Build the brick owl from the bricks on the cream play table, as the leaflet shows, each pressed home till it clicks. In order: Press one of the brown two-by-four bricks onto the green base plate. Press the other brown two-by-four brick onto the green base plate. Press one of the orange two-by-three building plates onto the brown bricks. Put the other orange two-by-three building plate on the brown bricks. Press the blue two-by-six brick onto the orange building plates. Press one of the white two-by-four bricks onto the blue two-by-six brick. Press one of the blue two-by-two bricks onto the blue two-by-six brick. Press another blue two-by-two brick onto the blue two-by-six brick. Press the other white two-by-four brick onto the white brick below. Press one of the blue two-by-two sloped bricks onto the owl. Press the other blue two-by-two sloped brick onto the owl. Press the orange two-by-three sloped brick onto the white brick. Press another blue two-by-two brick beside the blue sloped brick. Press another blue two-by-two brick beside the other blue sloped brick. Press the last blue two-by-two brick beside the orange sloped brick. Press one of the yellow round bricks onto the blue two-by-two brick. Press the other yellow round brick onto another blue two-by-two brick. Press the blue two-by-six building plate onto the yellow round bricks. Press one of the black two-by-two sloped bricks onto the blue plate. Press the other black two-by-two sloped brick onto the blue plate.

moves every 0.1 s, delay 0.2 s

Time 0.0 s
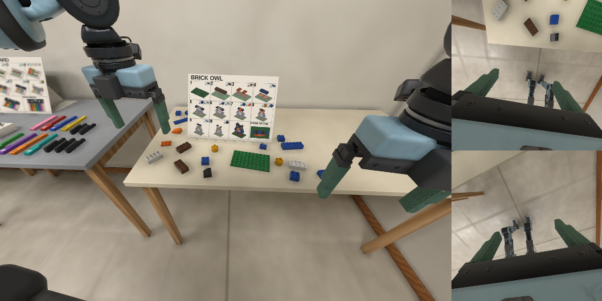C541 R555554281500600501598500481110e621530254 L452551325500600499598500481110e392498277

hold
R500497500e498503503 L500497500e501495498
R500491500e496505506 L500491500e503485494
R500484500e494500506 L500483499e505475492
R500478499501500500500e496488503 L500477499501500500500e505470491
R499472499e497478499 L500472500e506468491
R500473500e497476498 L500473500e506471493
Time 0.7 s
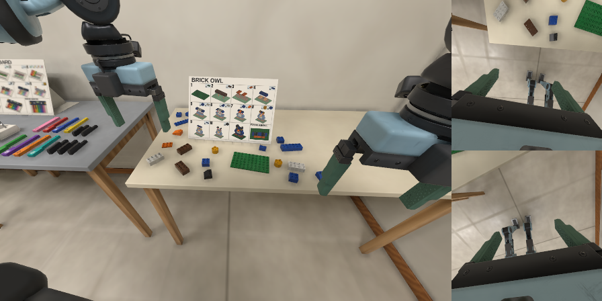C541 R555553282499600501598501481110e620534257 L453550326500600500598500481110e394494275

R500477500e498478498 L500477500e504475495
R500481500e499480497 L500481500e503477496
R500481500e499479497 L500480500e503476496
R500479500e499478497 L500478500e504475496
R500479500e499479497 L500479500e504476496
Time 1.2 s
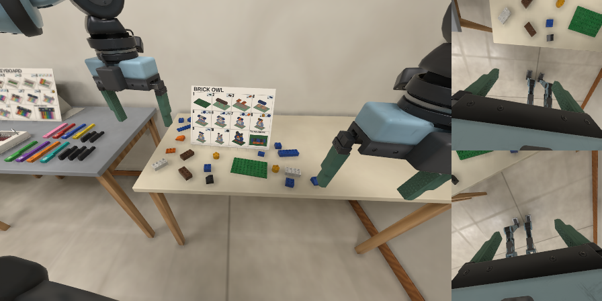C541 R556552286500600501598501481110e619535259 L453548329500600500598500481110e398493276

R500483500e499482497 L500483500e504478497
R500488501e500484496 L500488501e503480499
R500495501499500500500e500490497 L500496501499500500500e502486501
R501500501 L500501501
hold
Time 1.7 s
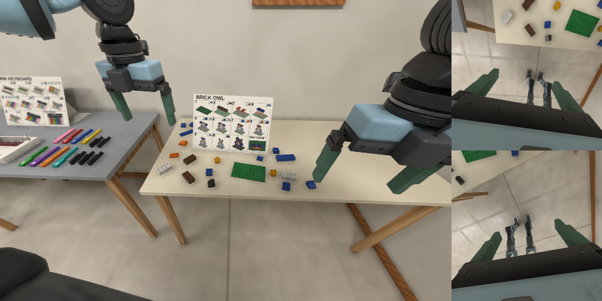C541 R556556290500600500598500481110e620537261 L454553333500600499598500481110e400492279

hold
hold
hold
hold
L497500502501499500500
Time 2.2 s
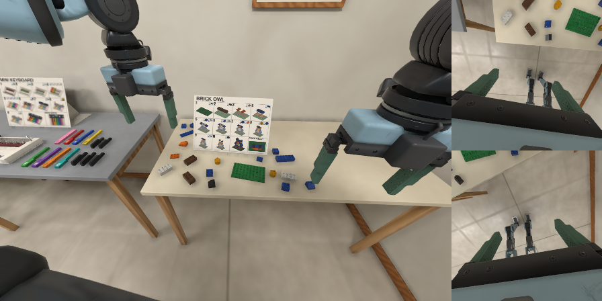C541 R557556290500600500598500481110e620537261 L454553333500600499598500481110e400492279

L492500504503498501500
L487501505504497501500
L482501507505496502500
L478502508507496502500
L474502510509495502500e488499487
L470502510509494502500e487499485
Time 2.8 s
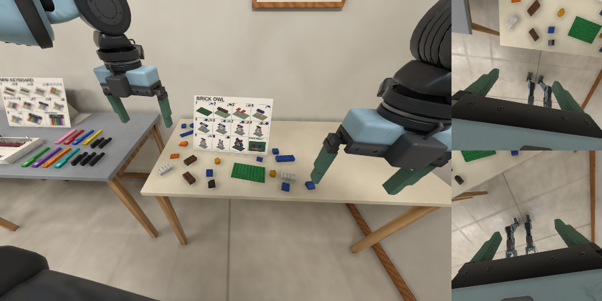C541 R557556290500600500598500481110e620537261 L448553336497600506599504486110e396492276

L467502510510494503500e484501484
L464504511511494503500e481503483
L462505510512494502500e479505482
L461506509513494502500e478506480
L461507507513495502500e477508479
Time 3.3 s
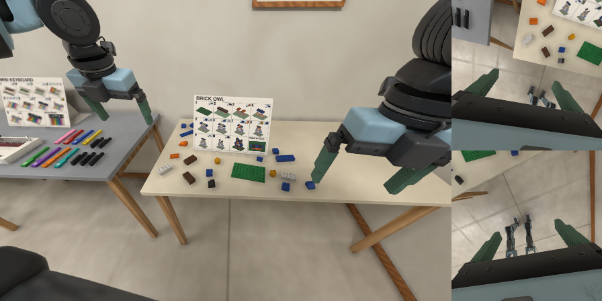C541 R557556290500600500598501481110e620537261 L430555341492597524600509498110e386493267

L463510506513495501500e476512479
L467512505513497500500e476515478
L471514503513498499500e476518478
L477515501513500497500e476521478
L486517500513502496500e477523480
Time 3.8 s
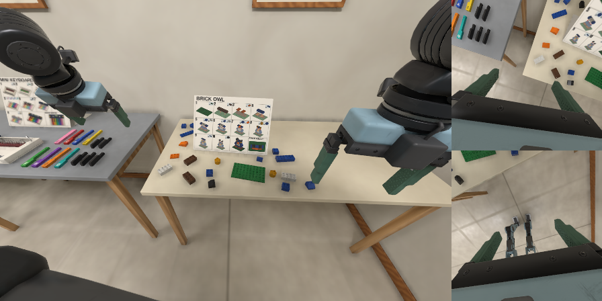C541 R557556290500600500598501481110e620537261 L411560345488588545599509508110e373501256

L496520499514505495500e478527482
R500500500 L505521498513507494500e479531484
L507522498510508494500e480536488
L499525500506509498500e481543492
L491530504501510502500e484548498
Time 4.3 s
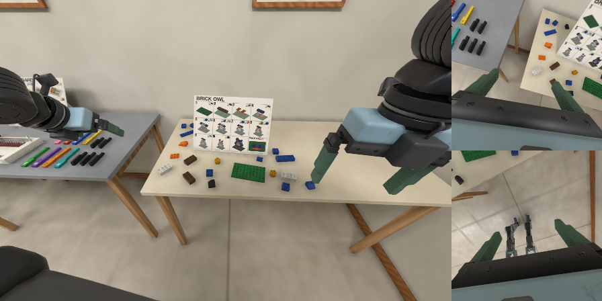C541 R556556290500600500598501481110e620537261 L408572344503575567600497499110e361516247

L490537507498512505500e488551503
L493539508496514507500e493550508
L497539508494515509500e498546514
L501537508493516510500
L504537507492518510500e505535520
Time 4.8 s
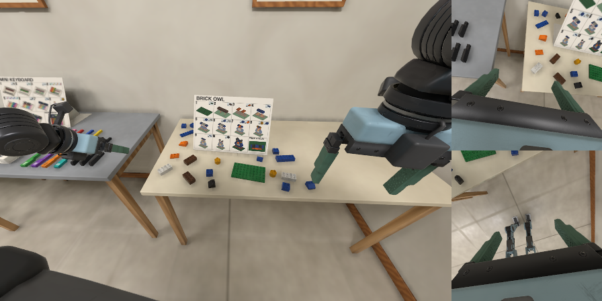C541 R557556289500600501598500481110e620537261 L405591348512578562597506475110e356542249

L510536506492520510500e508531521
L517533506493523509500e511528524
L521533505493524509500e513526525
L525530506493526509500e516523528
L528525506494527509500e518519529
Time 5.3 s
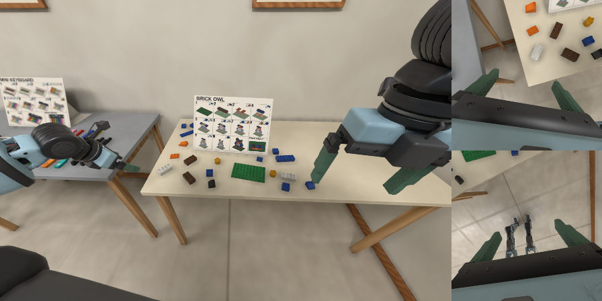C541 R556556290500600500598500481110e620537261 L411608351518587546580515442110e361559261

L530522505495528509500e519515529
L531519504496529509500e520513528
L532515503496529509500e522508529
L531512503496529508500e522504528
L529509503497528508500e522501527
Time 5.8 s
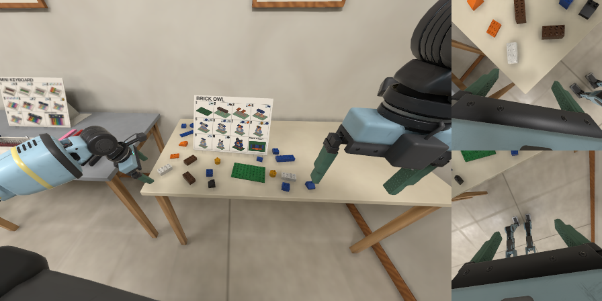C541 R557556290500600500598500481110e620537261 L428621353521595525532517407110e372567277

L527507503497528508500e523500525
L525503503498527508500e523497524
L523502503498525507500e522495522
L521501502498524507500e521495520
L519498502499523507500e520493518
